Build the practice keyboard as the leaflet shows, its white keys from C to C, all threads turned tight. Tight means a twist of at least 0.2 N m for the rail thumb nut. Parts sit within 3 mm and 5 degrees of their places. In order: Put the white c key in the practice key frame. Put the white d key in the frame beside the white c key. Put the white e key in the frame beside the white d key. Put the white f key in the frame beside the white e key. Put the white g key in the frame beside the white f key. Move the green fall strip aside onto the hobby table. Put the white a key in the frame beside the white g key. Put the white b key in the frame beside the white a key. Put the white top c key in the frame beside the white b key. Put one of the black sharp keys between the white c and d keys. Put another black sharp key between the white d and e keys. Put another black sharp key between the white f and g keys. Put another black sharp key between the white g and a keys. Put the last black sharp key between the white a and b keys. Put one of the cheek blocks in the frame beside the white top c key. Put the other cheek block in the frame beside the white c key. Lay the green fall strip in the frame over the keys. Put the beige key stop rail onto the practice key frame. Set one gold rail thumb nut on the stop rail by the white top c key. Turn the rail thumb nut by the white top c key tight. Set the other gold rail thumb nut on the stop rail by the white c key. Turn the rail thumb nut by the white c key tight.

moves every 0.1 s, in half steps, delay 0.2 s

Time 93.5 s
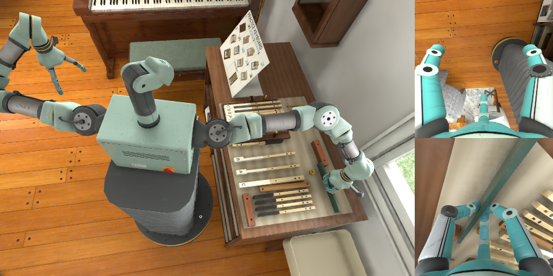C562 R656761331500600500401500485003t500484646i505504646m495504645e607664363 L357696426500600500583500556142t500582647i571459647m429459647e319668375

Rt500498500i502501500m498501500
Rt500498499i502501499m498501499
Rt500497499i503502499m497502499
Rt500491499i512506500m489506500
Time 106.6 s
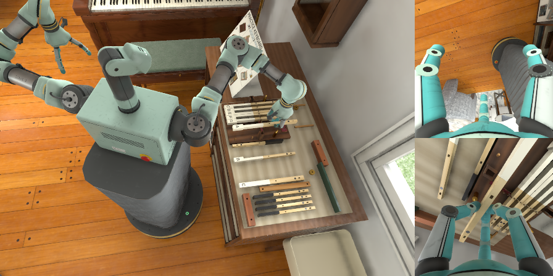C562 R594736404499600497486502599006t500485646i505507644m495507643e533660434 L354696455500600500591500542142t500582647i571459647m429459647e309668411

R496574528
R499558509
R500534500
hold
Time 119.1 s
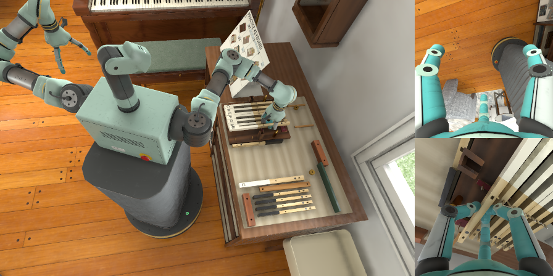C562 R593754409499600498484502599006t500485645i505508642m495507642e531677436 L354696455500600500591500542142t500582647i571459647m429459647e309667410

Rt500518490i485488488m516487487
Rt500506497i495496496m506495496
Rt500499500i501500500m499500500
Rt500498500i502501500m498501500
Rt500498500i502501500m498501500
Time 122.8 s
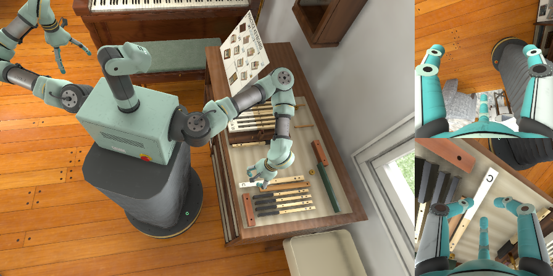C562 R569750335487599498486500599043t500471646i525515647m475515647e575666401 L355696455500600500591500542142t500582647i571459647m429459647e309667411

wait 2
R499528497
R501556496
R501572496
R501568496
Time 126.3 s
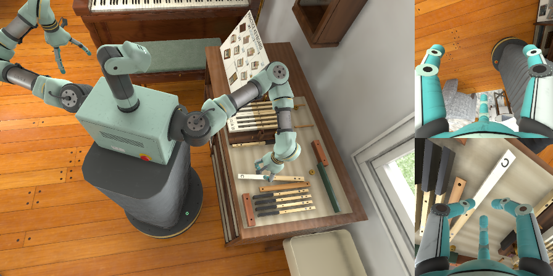C562 R583750344492600500493500600032t500475646i520512645m480511645e572665406 L354696455500600500591500542142t500582647i571459647m429459647e309667410

R603498496500514488500
R580496498499512490500
R555498496
R533498498501504496500
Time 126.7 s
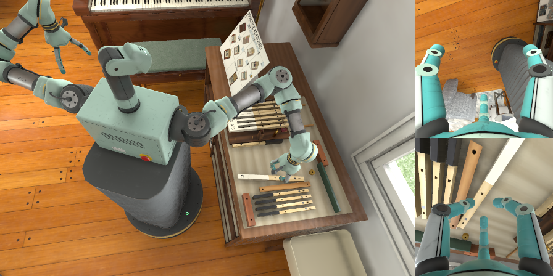C562 R598750343497600500500500600039t500473647i524514647m476514646e574666403 L355696455500600500591500542142t500582647i571459647m429459647e309667411

hold
hold
hold
hold
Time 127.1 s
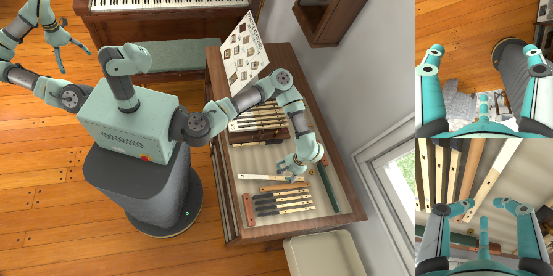C562 R604750343500600500503500600040t500473647i524514647m476514646e575668402 L355696455500600500591500542142t500582647i571459647m429459647e309667411

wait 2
R498530496
R499560494
R499576494
R501572496
R499554497
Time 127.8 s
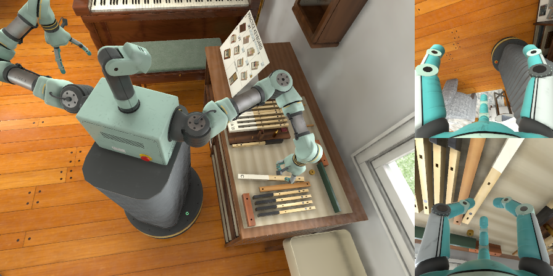C562 R604755343500600500502500600040t500473647i524514647m476514646e576673401 L354696455500600500591500542142t500582647i571459647m429459647e309667411

R499540497
hold
R498512499
hold
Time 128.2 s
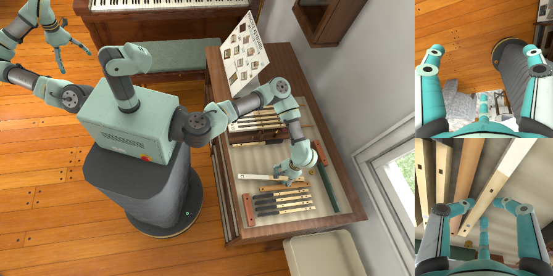C562 R604763343500600500502500600040t500473647i524514647m476514646e576678400 L355696455500600500591500542142t500582647i571459647m429459647e309667411

Rt500499500
hold
R499498497
hold
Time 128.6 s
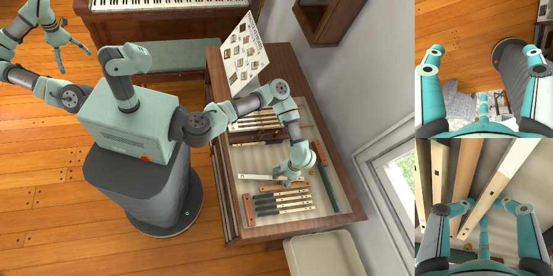C562 R604765343500600500502500600040t500473646i524514647m476514646e576679400 L355696455500600500591500542142t500582647i571459647m429459647e309667411

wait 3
Rt500503500i497498500m502499500
Rt500511500i489494500m510494500
Rt500511500i489494500
Rt500501499i496498498m504498499
Rt500510494i489492492m510492493
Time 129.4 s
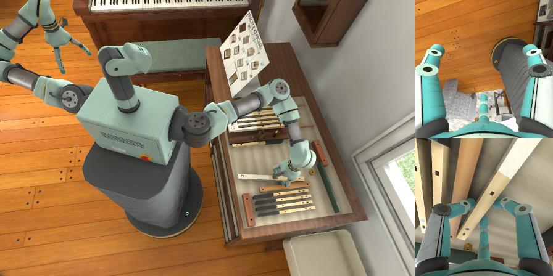C562 R604765342500600500502500600033t500476647i521512647m479512647e576679400 L355696455500600500591500542142t500582647i571459647m429459647e309667411

Rt500521488i479485484m521485484
Rt500527484i475482480m526482479
R499490497t500527484i482483485m519483484
R499480497t500530483i488481489m512482489
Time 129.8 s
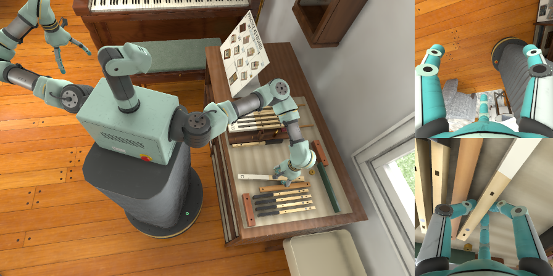C562 R604765342500600500502500600020t500477646i511510643m488510643e576679400 L355696455500600500591500542142t500582647i571459647m429459647e309667411

R498452499t500527485m511481489
R498422499i489480488m510480489
R498398499
R498384499t500527486i482483484m517484485e493410507
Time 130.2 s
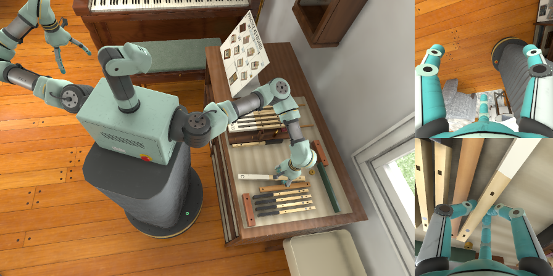C562 R604763342500600500502500600014t500478646i506510641m494510641e576678400 L355696455500600500591500542142t500582647i571459647m429459647e309667411

R498380499
R498382499
R499410497500502500500
hold
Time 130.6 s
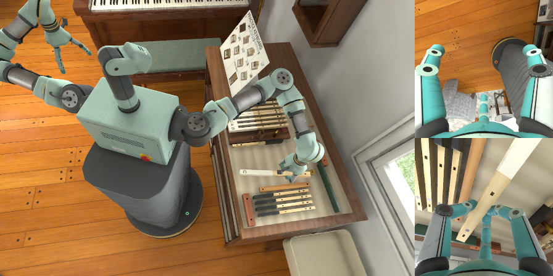C562 R604746343500600500502500600014t500478646i505510641m494510641e575665401 L355696455500600500591500542142t500582647i571459647m429459647e309667411

R499476497
R499492497500500500500
hold
hold
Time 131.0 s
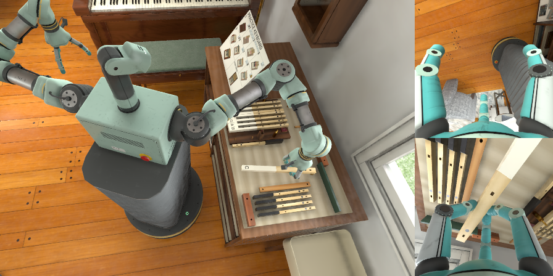C562 R604736342500600500503500600014t500478646i505510641m494510641e574657402 L355696455500600500591500542142t500582647i571459647m429459647e309667411

R493498543500496500500
R485498588499492502500
R479498630498488503500
R475496644496488502500
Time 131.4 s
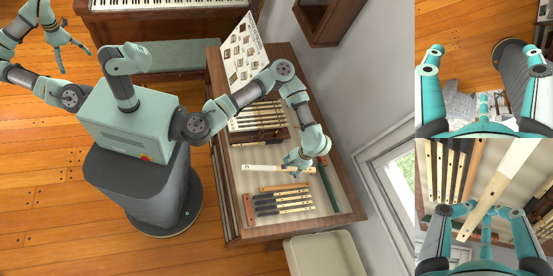C562 R604736347500600500501500600014t500478646i505510641m494510641e571657406 L355696455500600500591500542142t500582647i571459647m429459647e309667411

R476498647496488502500
R476498647498490503500
R477500645498490503500e396512578
R477500645498488503500
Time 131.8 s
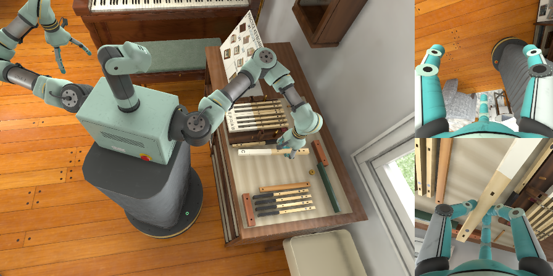C562 R601735367499600498496502600014t500478646i505510641m494510641e560659418 L355696455500600500591500542142t500582647i571459647m429459647e309667411

R477500645499488502500
R476504642499488502500
R478520624499490502500
R484542597499492502500
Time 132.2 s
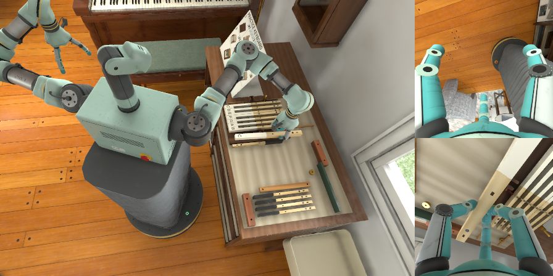C562 R597736390498600496490504599014t500478646i505510641m494510641e544661429 L354696455500600500591500542142t500582647i571459647m429459647e309667410

R489564560
R496574531
R499558509
R500534500
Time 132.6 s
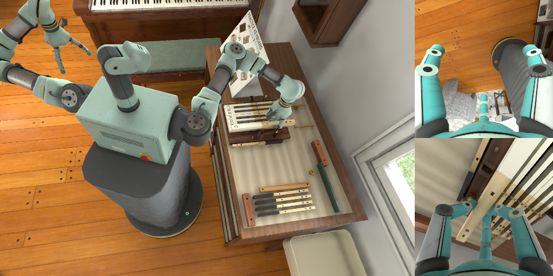C562 R595742405497600495486505599014t500478646i505510641m494510641e534668435 L354696455500600500591500542142t500582647i571459647m429459647e309667410

R501512498
hold
hold
hold
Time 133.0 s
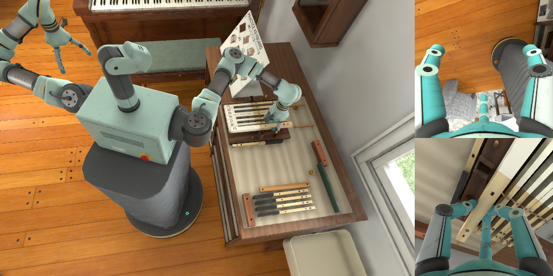C562 R595748406497600495486504599014t500478646i505510641m494510641e534674435 L354696455500600500591500542142t500582647i571459647m429459647e309667410

hold
R501502498
R501508498
R499514497
R499516497498498499500
R499520497499498497500
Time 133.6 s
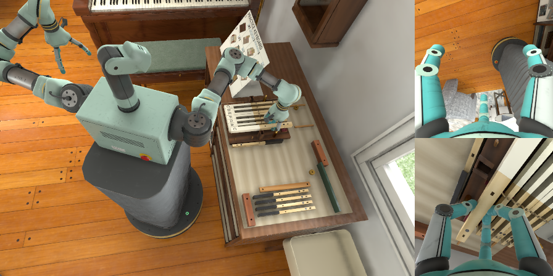C562 R595749406497600496486504599014t500478646i505510641m494510641e534675435 L354696455500600500591500542142t500582647i571459647m429459647e309667410

R501520498
R501516498501498498500e497508501
Re500502500
hold
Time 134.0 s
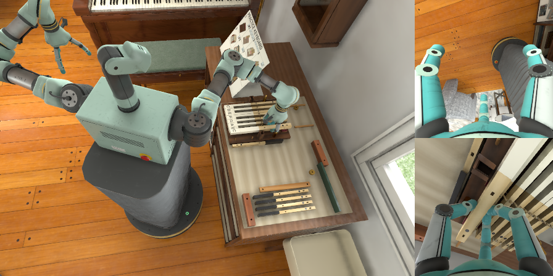C562 R595753406499600495485505599014t500478646i505510641m494510641e533678435 L354696455500600500591500542142t500582647i571459647m429459647e309667410

R499500497500502500500
hold
hold
R501498498
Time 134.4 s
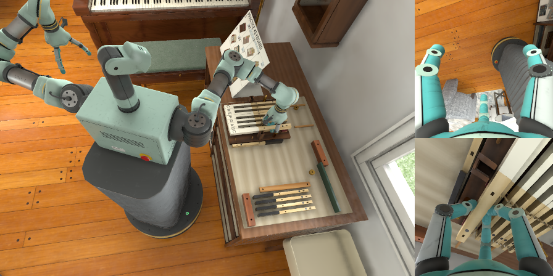C562 R595754406499600495485505599014t500478646i505510641m494510641e533678435 L354696455500600500591500542142t500582647i571459647m429459647e309667410

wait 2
Rt500514494i491491493m509491493
Rt500501500i499500500m501500500
Rt500499500i501501500m499501500
Rt500498499i502501500m498501500
Rt500497499i503501500m497501500
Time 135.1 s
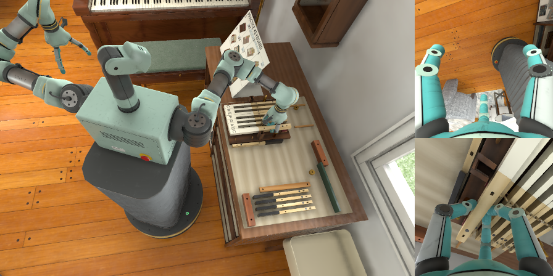C562 R595754406499600495485505599016t500477646i506510642m494510641e533678435 L354696455500600500591500542142t500582647i571459647m429459647e309667410

Rt500495500i510503502m491503502
Ri513503503m488503503
Rt500499501i512502504m488502504
Ri509501503m491501503
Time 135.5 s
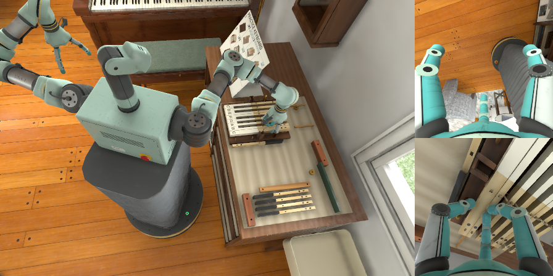C562 R595753406499600495485505599024t500473646i510512643m490512642e533678435 L354696455500600500591500542142t500582647i571459647m429459647e309667410

Ri508501502m492501503
Ri508501502m492502503
Rt500499500i508502502m491502503
hold
